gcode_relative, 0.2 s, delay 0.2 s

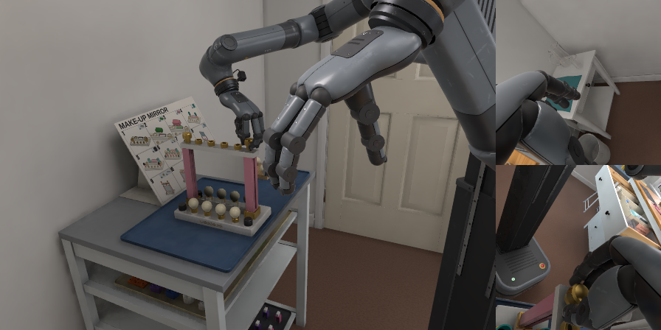R 382 -357 1034, 1 0 -100, -44 90 0, 23, tips 17 27 124, 25 67 125, 6 67 125, -13 40 67. L 453 202 1199, 0 0 -100, -100 0 0, 96, tips 17 13 122, 29 -106 123, 6 -107 125, -18 -107 121. Camera 627 522 1346, -24 -89 -38, -96 28 -4

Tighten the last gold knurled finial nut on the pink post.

T1 G91 G1 X-0.2 Y0.0 Z-0.3 A0.0 B-0.2 C-0.5 S2.4
T1 M100 (thumb) 1.1 7.4 -3.0
T1 M100 (index) -1.1 -4.4 -1.9
T1 M100 (middle) 0.0 -3.8 -2.0
T1 M100 (ring) 0.0 0.0 -2.0
